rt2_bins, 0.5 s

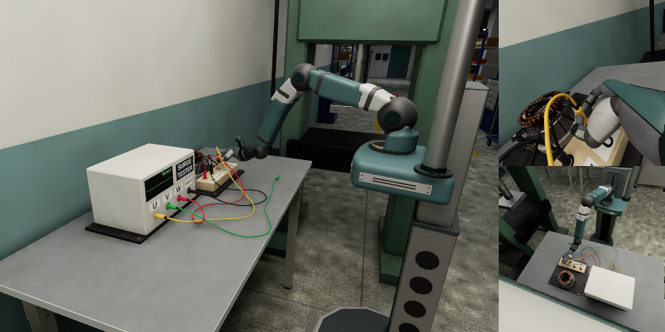R 785 -61 92, 75 48 -45, 53 -85 -2, 2, tips 18 34 106, 19 57 108, 7 45 63. Base. Camera -16 1090 572, 45 -83 -34, -87 -49 2

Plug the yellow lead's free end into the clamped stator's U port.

0 127 128 124 125 129 128 255 128 128 128 128 128 128 128 128 128 128 128 128
